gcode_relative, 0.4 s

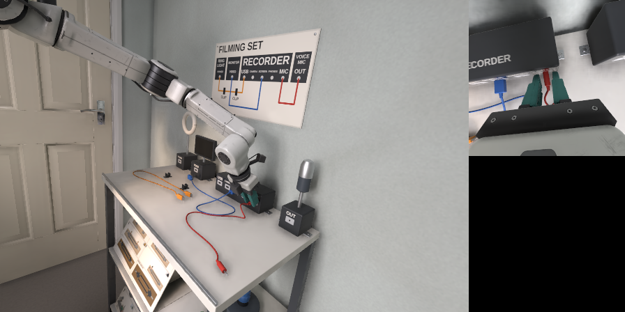R 912 -274 52, 55 -1 -83, -1 -100 0, 24. Base. Camera 353 -712 383, 69 68 -25, 72 -69 12

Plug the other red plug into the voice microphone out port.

G91 G1 X-16.2 Y-0.9 Z34.7 A0.0 B1.5 C1.0 S27.6
M100 (base) -0.3 0.1 0.0
